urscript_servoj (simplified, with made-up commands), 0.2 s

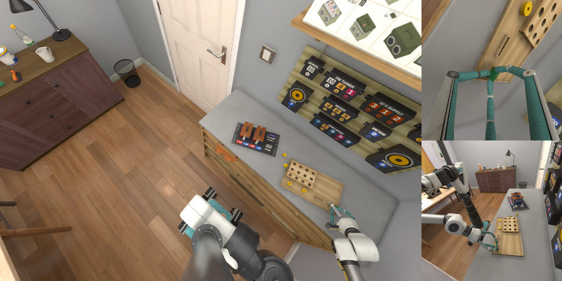R joints 94 99 -124 123 49 -29 37, 505 -476 39, 61 13 -78, 78 10 62, 19, tips 0 -11 196, 18 5 198, -18 5 198. Torso joints 363. Base. Camera 46 26 1045, 31 26 -91, 63 -77 -1
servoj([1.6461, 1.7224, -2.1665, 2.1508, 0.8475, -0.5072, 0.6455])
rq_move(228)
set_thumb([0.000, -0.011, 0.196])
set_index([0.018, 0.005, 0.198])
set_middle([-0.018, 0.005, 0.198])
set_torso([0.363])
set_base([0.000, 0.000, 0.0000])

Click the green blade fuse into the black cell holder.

servoj([1.6466, 1.7300, -2.1446, 2.1594, 0.8778, -0.5238, 0.6213])
rq_move(249)
set_index([0.004, 0.002, 0.194])
set_middle([-0.005, 0.003, 0.194])
set_base([0.000, 0.000, 0.0001])
